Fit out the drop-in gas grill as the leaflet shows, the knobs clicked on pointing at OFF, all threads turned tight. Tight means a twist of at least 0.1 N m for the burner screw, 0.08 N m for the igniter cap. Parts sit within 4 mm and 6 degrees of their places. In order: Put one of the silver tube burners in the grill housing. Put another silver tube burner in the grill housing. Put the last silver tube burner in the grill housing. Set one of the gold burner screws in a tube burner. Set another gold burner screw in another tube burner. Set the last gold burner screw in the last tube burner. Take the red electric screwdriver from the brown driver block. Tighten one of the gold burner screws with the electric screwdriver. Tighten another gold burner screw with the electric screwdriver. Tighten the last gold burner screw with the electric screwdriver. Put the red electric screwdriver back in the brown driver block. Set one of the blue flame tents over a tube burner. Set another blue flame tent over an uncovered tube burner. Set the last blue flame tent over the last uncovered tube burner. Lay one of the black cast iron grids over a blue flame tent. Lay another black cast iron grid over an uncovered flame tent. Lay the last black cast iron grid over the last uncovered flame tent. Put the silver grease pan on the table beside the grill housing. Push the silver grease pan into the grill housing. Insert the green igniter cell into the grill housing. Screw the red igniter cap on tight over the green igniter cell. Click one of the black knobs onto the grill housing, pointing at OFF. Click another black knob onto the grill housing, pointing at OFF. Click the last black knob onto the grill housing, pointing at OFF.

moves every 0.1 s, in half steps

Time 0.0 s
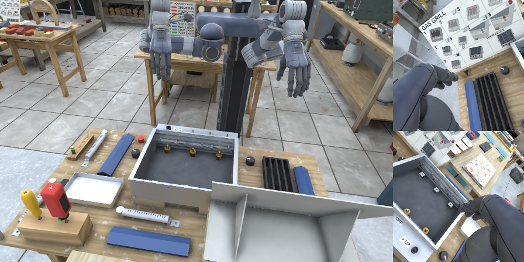C537 R476596471500600500511500401096t515488623i521606624m504606625r487607622l472604602e447594551 L580592441500600500489500599096t515512623i521394624m504394625r487393622l472396602e568594521

R501498502 L501498502
Le506508491
Le516522479
Le522526473
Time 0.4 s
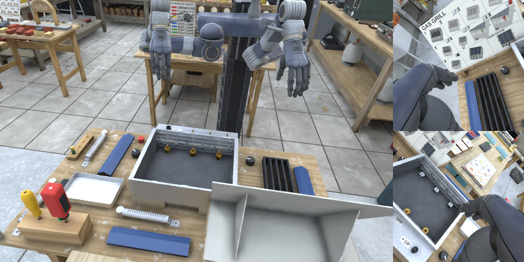C537 R476596471500600500511500401096t515488623i521606624m504606625r487607622l472604602e447594551 L580591441500600500489500599096t515512623i521394624m504394625r487393622l472396602e570596518

L503500503e524526473
R503498503 Le520520478
hold
hold
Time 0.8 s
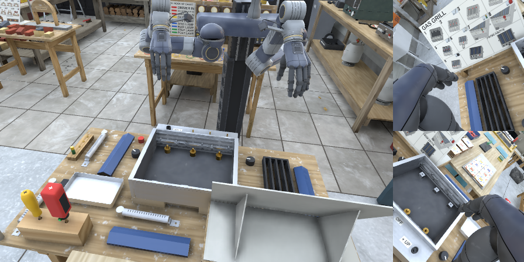C537 R476596471500600500511500401096t515488623i521606624m504606625r487607622l472604602e447594551 L580592441500600500489500599096t515512623i521394624m504394625r487393622l472396602e574601514

hold
hold
B500496502
B500489506
B501483509
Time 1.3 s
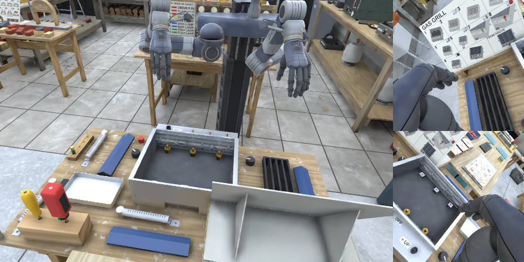C537 R476595471500600500512500401096t515488623i521606624m504606625r487607622l472604602e445594550 L580592441500600500488500599096t515512623i521394624m504394625r487393622l472396602e572600514

B501477512
B501470515
B501465518
B502460521
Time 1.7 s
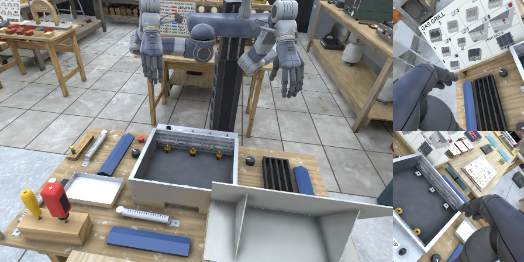C537 R469596465500600500516500401096t515488623i521606624m504606625r487607622l472604602e435594542 L574592440500600500484500599096t515512623i521394624m504394625r487393622l472396602e563600512

B502456524
B502452526
B502448527
B503445529
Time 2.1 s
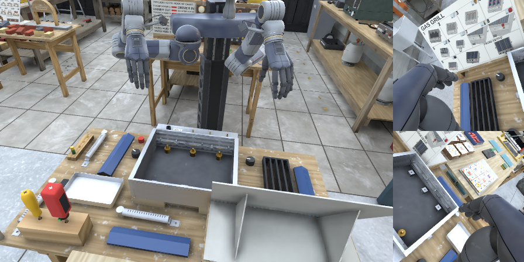C537 R458596454500600500523500403096t515488623i521606624m504606625r487607622l472604602e417594528 L565592437500600500477500597096t515512623i521394624m504394625r487393622l472396602e547600508

B503443530
B503441530
B503440531
B503440532
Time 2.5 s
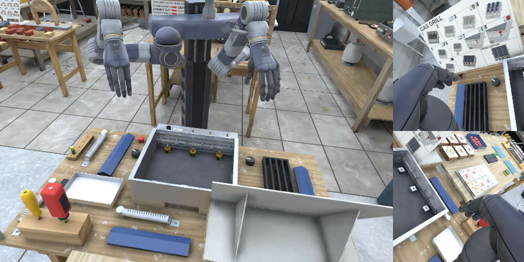C537 R445596439500600500532500405096t515488623i521606624m504606625r487607622l472604602e398594508 L553592432500600500468500595096t515512623i521394624m504394625r487393622l472396602e529600501

B503441531
B502442530
B502444529
B503447528
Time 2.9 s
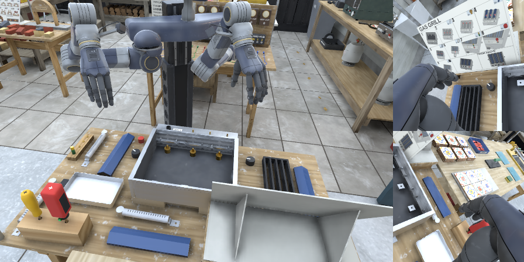C537 R433596423500600500541500409096t515488623i521606624m504606625r487607622l472604602e380594488 L541592427500600500459500591096t515512623i521394624m504394625r487393622l472396602e511600493

B503451526
B502455525
B501459522
B501463519
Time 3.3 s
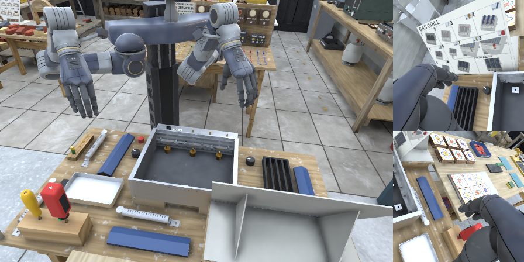C537 R425596409500600500548500412096t515488623i521606624m504606625r487607622l472604602e367594470 L533592421500600500452500588096t515512623i521394624m504394625r487393622l472396602e498600485

B501469516
B501475513
B501481510
B501487507
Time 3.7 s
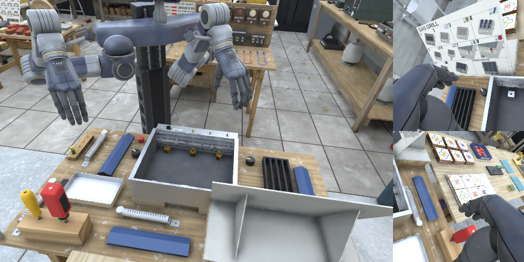C537 R420596400500600500552500415096t515488623i521606624m504606625r487607622l472604602e361594459 L527592417500600500448500585096t515512623i521394624m504394625r487393622l472396602e491600480

B500493504
hold
hold
hold
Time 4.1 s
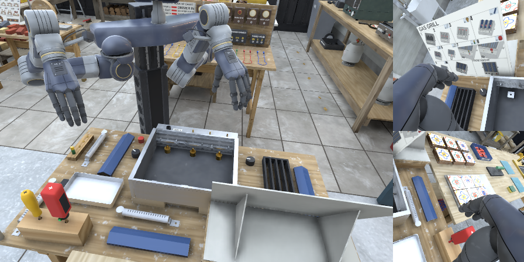C537 R420596399500600500553500415096t515488623i521606624m504606625r487607622l472604602e360594458 L527592417500600500447500585096t515512623i521394624m504394625r487393622l472396602e490600480

hold
hold
hold
Ri501500500r500489501l500498501
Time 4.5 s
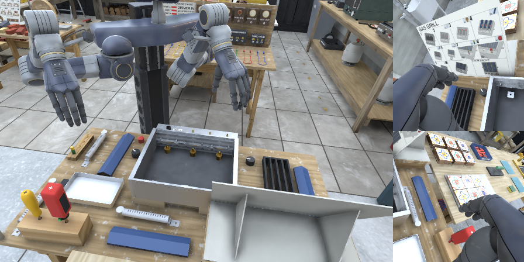C537 R420596398500600500553500415096t515488623i521606624m504606625r487607622l472604602e360594458 L527592417500600500447500585096t515512623i521394624m504394625r487393622l472396602e490600480

Ri502500500m501500500r500458494l502476507
Rm502500500r502436467l506446496
Rm502500500r503449447l507439468
Ri501500500r502476456l504462454
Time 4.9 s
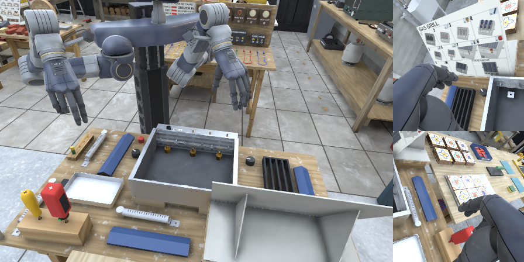C537 R420596399500600500553500415096t515488623i523606624m506606625r489543591l477550598e360594458 L527592417500600500447500585096t515512623i521394624m504394625r487393622l472396602e490600480

Rl502488463
Rl500500483
Rt500501500i500499500m500499500r500501495l501500494
R487516501500494500500t500509501i500488501m500491500
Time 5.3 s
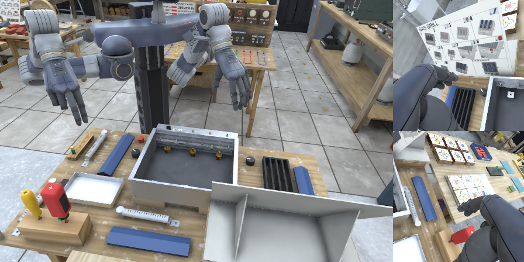C537 R420596399500600500553500415096t515488623i524605624m506606625r490539570l478539561e360594458 L527592417500600500447500585096t515512623i521394624m504394625r487393622l472396602e490600480

R467546493500482500500t500511501i500485501m500488500
R451564489500476500500t500515501i500487500m500488500
R447568488500476500500t500512500i500489500m500488500e491562520
R447568488500476500500t500511500i500495500m500488500e492554523
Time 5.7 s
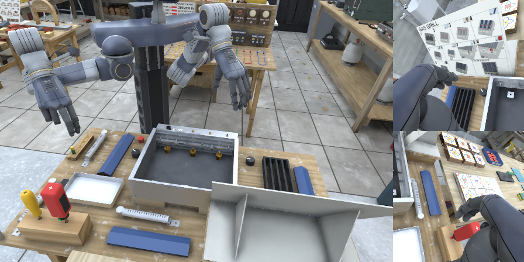C537 R412606396500600500564500423075t515502624i524590625m506594625r490540566l479539559e357607461 L527592417500600500447500585096t515512623i521394624m504394625r487393622l472396602e490600480

R451568489498474499500i500495500m500495500
R452566487498474499500t500501500i500499500
R450566487499476502500t500509500i500495500m500497500r500500499
R449568489499476502500t500501500i500499500m500499500r501500500
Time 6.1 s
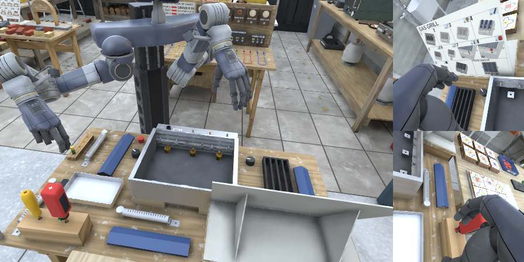C537 R399624392500600500579500439060t515510624i524584625m506586625r490540566l479539559e358618464 L527592417500600500447500585096t515512623i521394624m504394625r487393622l472396602e490600480

R449568489500476500500t500508500i500496500m500495500r500500499l500501499
R449568489500474500500t500497500i500501500m500499500r500500501l500501500e506520502
R449566489499474502500
R449566489498476501500l500500501
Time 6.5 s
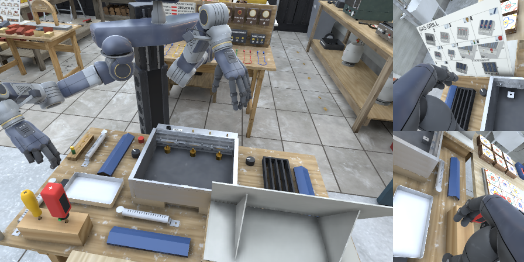C537 R389638390501600501588500453054t515514624i524582625m506582625r490540566l479539559e359624465 L527591417500600500447500585096t515512623i521394624m504394625r487393622l472396602e490600480

R452568487498476499500
R452568487500474500500r500500499
R449566489499474502500
R450566487499476502500
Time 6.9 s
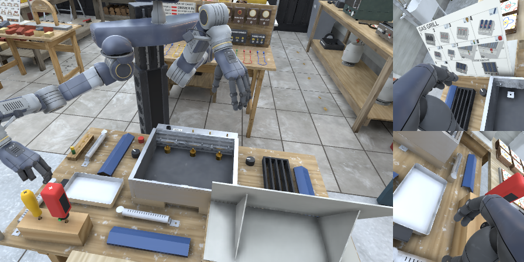C537 R378653386501600501596499471057t515511624i524583625m506583625r490540566l479539560e362626461 L527592417500600500447500585096t515512623i521394624m504394625r487393622l472396602e490600480

R450566487499476502500
R463546492498482501500
R485518500498492501500
R499500504
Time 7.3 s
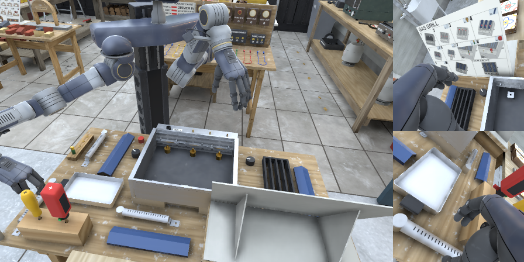C537 R368666383501600500599499486057t515511624i524583625m506583625r490540566l479539560e365624455 L527592416500600500447500585096t515512623i521394624m504394625r487393622l472396602e490600480

hold
hold
R501498502500500500500
R499504502t500505500i500495500m500495500
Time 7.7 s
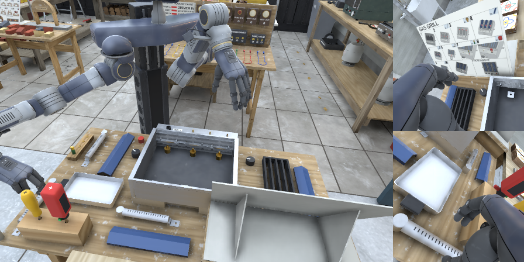C537 R368665384500600500599500486057t515511624i524583625m506583625r490540566l479539560e365624455 L527592417500600500447500585096t515512623i521394624m504394625r487393622l472396602e490600480

R500530500e505504497
R502554501t500505500i500495500m500495500e507512496
R501558502t500504500i500495500m500495500
R499552502t500504500i500495500m500495500
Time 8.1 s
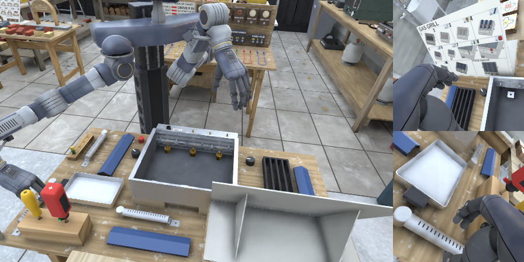C537 R368675383500600500599500486046t515516624i524577625m506577625r490540566l479539560e366627455 L527592417500600500447500585096t515512623i521394624m504394625r487393622l472396602e490600480

R501544502t500504500i500495500m500495500
R501532502t500504500i500495500m500495500
R501516504t500504500i500495500m500495500
Rt500504500i500495500m500495500
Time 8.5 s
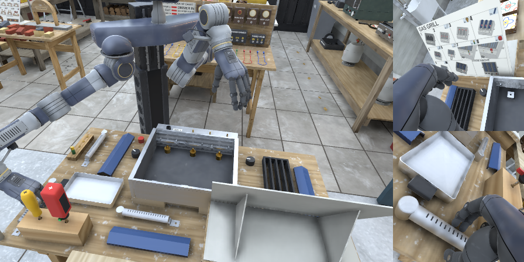C537 R368683383500600500599500486035t515521625i524570625m506570625r490540566l479539560e368629454 L527592417500600500447500585096t515512623i521394624m504394625r487393622l472396602e490600480

Rt500505500i500495500m500495500
Rt500505500i500495500m500495500
Rt500505500i500495500m500495500
Rt500505500i500495500m500494500
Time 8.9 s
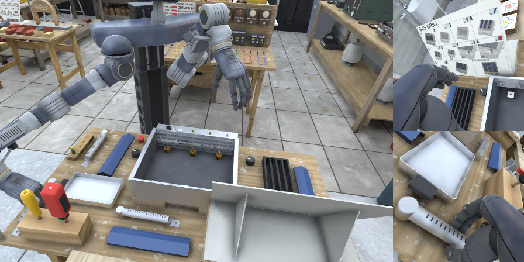C537 R368683383500600500599500486024t515526625i524565626m506565626r490540566l479539560e368630454 L527592417500600500447500585096t515512623i521394624m504394625r487393622l472396602e490600480

Rt500505500i500494500m500497500
Rt500505499i500498499m500498499
Rt501512496i499495498m500495497r500500497l500500498
Rt501518494i499493497m500492496l501500497
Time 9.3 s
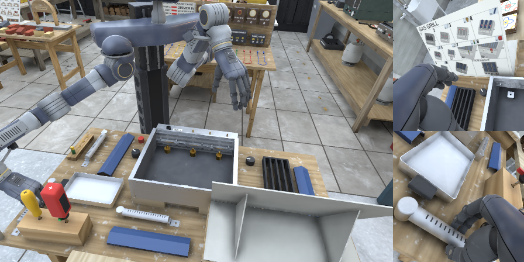C537 R368683383500600500599500486021t515527625i524563626m506563626r490540565l478539559e368630454 L527592417500600500447500585096t515512623i521394624m504394625r487393622l472396602e490600480

Ri499492497r500500497
Rt501517495i499491497m500491496r500500497l501501497
Rr500500497
Rr500500497l500500498
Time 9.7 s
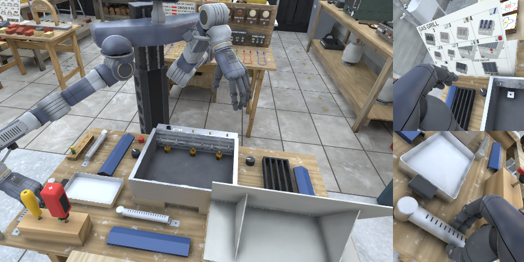C537 R368683383500600500599500486020t516528624i524563625m507563625r490540561l479540555e368630454 L527592417500600500447500585096t515512623i521394624m504394625r487393622l472396602e490600480

R503496505m499491497r500500497l500500498
R503494505
Rr500501497l500501498
hold
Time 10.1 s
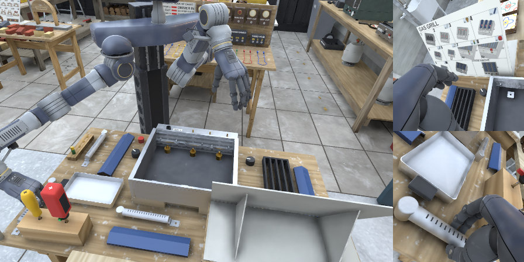C537 R368683383500600500599500486020t515528624i524563625m506563625r490541558l479541553e367630455 L527592417500600500447500585096t515512623i521394624m504394625r487393622l472396602e490600480

hold
R501458502r499501499l500501498
R501418502
R501398504
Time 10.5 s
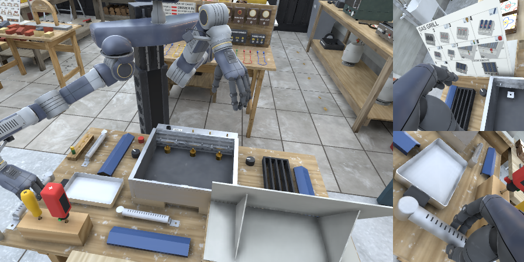C537 R368672383500600500599500486020t515528624i524563625m506563625r490542556l478542551e366627455 L527592417500600500447500585096t515512623i521394624m504394625r487393622l472396602e490600480

R500396506r500502499e485454496
R501396504e487448493
R501396502e495448486
R503396503e501450482
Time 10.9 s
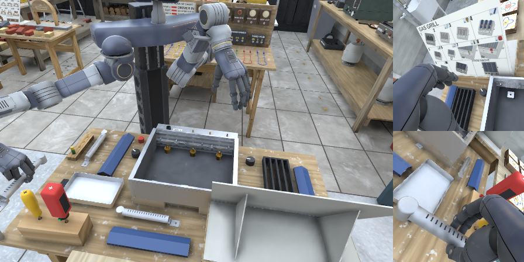C537 R368652383500600500599500486020t516528624i524563625m506563625r490543556l478542551e363617454 L527591417500600500447500585096t515512623i521394624m504394625r487393622l472396602e490600480

R507398506e500446485
R519404515
R537412526
R557438542e480490530
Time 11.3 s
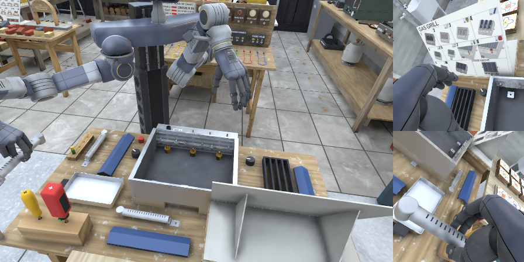C537 R374629387500600499599500486020t515528624i524563625m506563625r490543556l478542551e362609454 L527592417500600500447500585096t515512623i521394624m504394625r487393622l472396602e490600480

R573466552e475506541
R582490559e481530540
R586502560e489542534
R586508558e492538531
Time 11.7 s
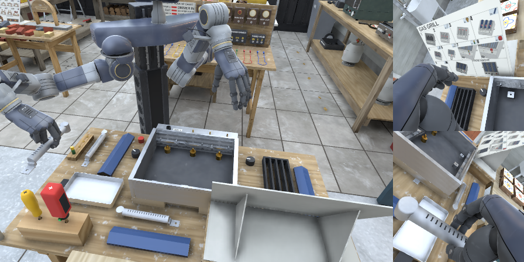C537 R392627400499600500599501486020t516528624i524563625m506563625r490543556l478542551e357614463 L527591417500600500447500585096t515512623i521394624m504394625r487393622l472396602e490600480

R586510558
R586508560
R586506560
R586508560e501520513
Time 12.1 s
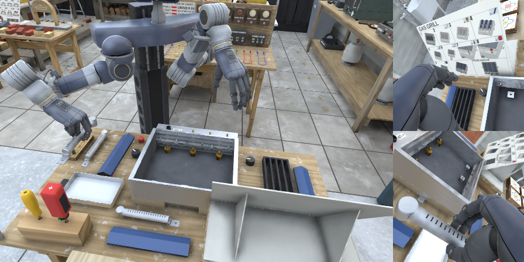C537 R411629412500600500599500486020t516528624i524563625m506563625r490543556l478542551e357621468 L527592417500600500447500585096t515512623i521394624m504394625r487393622l472396602e490600480

R586508558e508526500
R586508558e513530491
R584510557e511522490
R580520556e510518492
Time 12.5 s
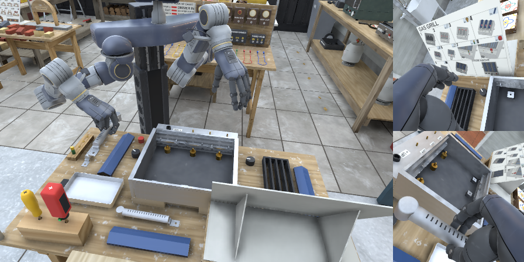C537 R427632423500600500599500486019t516528624i524563625m506563625r490543556l478542551e358626468 L527592417500600500447500585096t515512623i521394624m504394625r487393622l472396602e490600480

R572534550e511524497
R547554533e511540511
R523566516e512550524
R508544508t502517495m500491496
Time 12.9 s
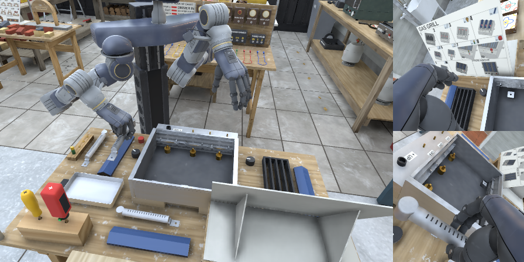C537 R438643430500600500599500486019t515528624i524563625m506563625r490543556l478542551e361634470 L527592417500600500447500585096t515512623i521394624m504394625r487393622l472396602e490600480

hold
hold
hold
hold
R499498502
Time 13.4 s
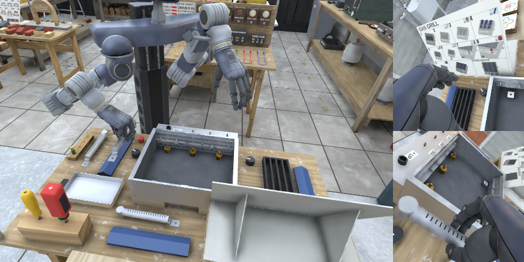C537 R438645431500600500599500486019t516528624i524563625m507562625r490543556l478542551e361635471 L527592417500600500447500585096t515512623i521394624m504394625r487393622l472396602e490600480

R498500501
hold
R499500502
hold
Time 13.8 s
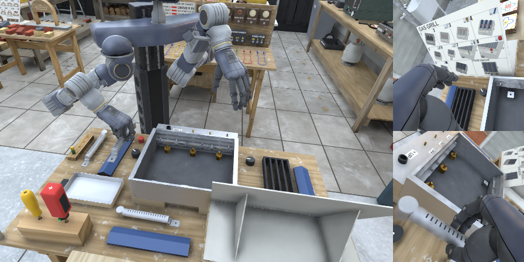C537 R438645430500600500599500486019t516528624i524563625m507562625r490543556l478542551e361636471 L527592417500600500447500585096t515512623i521394624m504394625r487393622l472396602e490600480

hold
hold
B500501494
B501502483
B502504470
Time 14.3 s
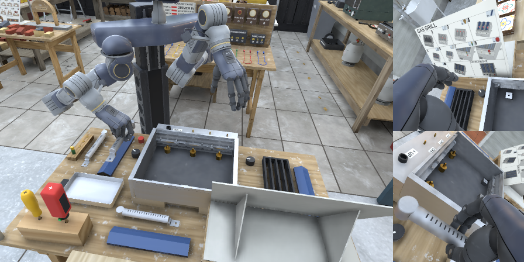C537 R437645431500600500599500484019t516528624i524563625m507562625r490543556l478542551e360636474 L525592416500600500448500585096t515512623i521394624m504394625r487393622l472396602e489600479

B502505459
B503506449
B503508441
B503509434
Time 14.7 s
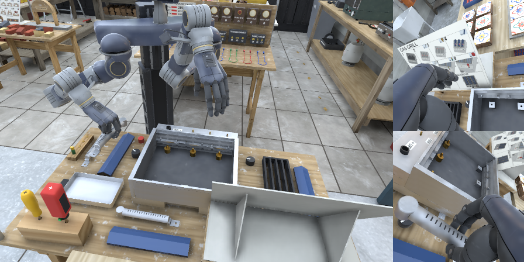C537 R424645435500600500596500471019t516528624i524563625m507562625r490543556l478542551e354636490 L510592408500600500460500592096t515512623i521394624m504394625r487393622l472396602e482600476

B504509429
B505509426
B504509425
B504509426
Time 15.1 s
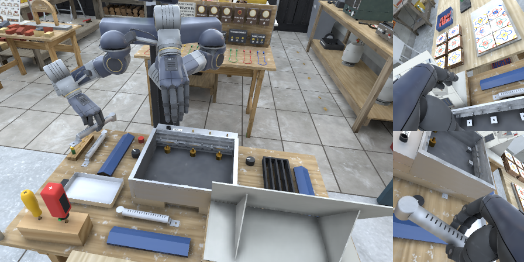C537 R404645447500600500586500448019t516528624i524563625m507562625r490543556l478542551e350636515 L481592400500600500484500599096t515512623i521394624m504394625r487393622l472396602e471600472

B504509429
R503496503 B504508435
B503507442
B502506450
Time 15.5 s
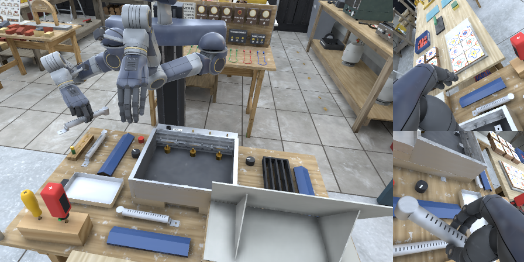C537 R391645460500600500573500432019t516528624i524563625m507562625r490543556l478542551e351636538 L456592399500600500505500600096t515512623i521394624m504394625r487393622l472396602e461600471

B502505460
B502504472
B501502484
hold
